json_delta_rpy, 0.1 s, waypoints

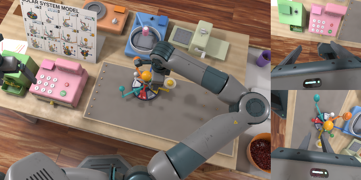R 498 -333 219, 1 1 -100, 99 -17 0, 43. L 492 247 305, 0 0 -100, 0 -100 0, 128. Base. Camera 83 -232 1177, 37 -1 -93, -4 -100 -1

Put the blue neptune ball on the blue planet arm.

{"right": {"position": {"x": -6.1, "y": -114.2, "z": -20.9}, "rotation": {"roll": -0.4, "pitch": 0.1, "yaw": 0.1}}, "left": {"position": {"x": 0.5, "y": 1.0, "z": -0.5}}, "base": {"forward": -0.5, "left": 0.0, "turn_left": 0.0}}
